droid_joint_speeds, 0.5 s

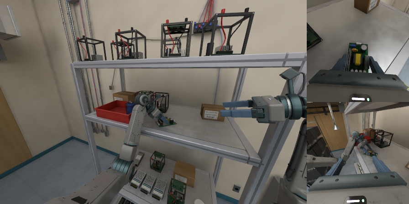R joints 62 4 112 -102 102 -6, 556 -68 1545, 24 93 -27, 97 -25 0, 90. L joints 57 11 90 -135 109 -26, 737 209 1360, 47 -53 -70, -75 -67 0, 67. Torso joints 925. Camera 142 37 1680, 88 37 -31, 39 -92 0

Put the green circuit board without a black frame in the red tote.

[0.00, 0.00, 0.00, 0.00, 0.00, 0.00, 0.18, 0.03, 0.02, 0.00, 0.02, 0.02, 0.02, 0.48, 0.000]
